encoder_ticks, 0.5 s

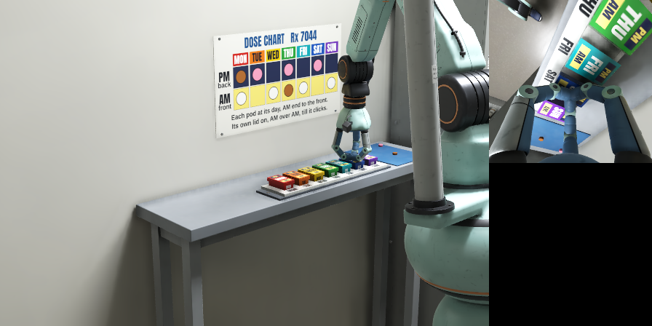R joints 17 28 115 5 30 -22, 412 -133 881, 1 0 -100, 100 3 1, 0, tips 0 -6 131, 5 3 131, -6 3 131. Torso joints 281. Base. Camera -862 1261 1416, 75 -60 -28, -63 -78 -2
2243,2365,3352,2099,2385,1794,0,0,-6,131,5,3,131,-6,3,131,281,0,0,2048

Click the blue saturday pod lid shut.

2237,2354,3355,2098,2394,1801,17,0,11,117,-17,-10,108,17,-10,108,280,0,0,2048
